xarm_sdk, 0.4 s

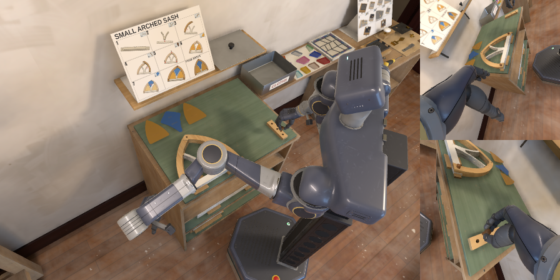R 178 -395 103, 0 0 -100, 98 18 0, 8, tips 15 34 125, 24 57 126, 7 58 125, -10 41 60, -21 40 54. L 520 341 280, -1 0 -100, -9 100 1, 96, tips 15 12 123, 21 -106 124, 4 -106 125, -13 -107 122, -28 -104 102. Base. Camera 249 655 1314, 17 -55 -81, -93 -35 4
right.set_servo_cartesian([177.8, -394.7, 103.3, 179.8, -0.2, 100.3])
right.set_gripper_position(75)
right.move_thumb(15.3, 34.2, 124.6)
right.move_index(23.8, 57.0, 125.7)
right.move_middle(6.7, 58.5, 125.4)
right.move_ring(-9.6, 40.8, 60.0)
right.move_little(-21.4, 40.1, 54.5)
left.set_servo_cartesian([520.4, 340.8, 279.6, 179.7, -0.3, -174.9])
left.set_gripper_position(850)
left.move_thumb(15.1, 12.0, 123.1)
left.move_index(21.1, -105.7, 124.2)
left.move_middle(4.0, -106.2, 125.3)
left.move_ring(-12.5, -106.9, 121.5)
left.move_little(-28.1, -104.4, 102.2)
base.move(0.0, 0.0, 0.0)

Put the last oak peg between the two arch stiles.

right.set_servo_cartesian([259.2, -357.2, 104.3, 180.0, -0.2, 100.2])
right.set_gripper_position(0)
right.move_thumb(15.3, 40.6, 122.9)
right.move_index(23.4, 53.7, 124.8)
right.move_middle(6.5, 55.0, 123.9)
right.move_ring(-9.7, 40.5, 60.1)
right.move_little(-21.3, 40.1, 54.0)
left.set_servo_cartesian([520.9, 341.1, 279.3, 179.7, -0.3, -174.9])
base.move(0.1, 0.0, 0.0)
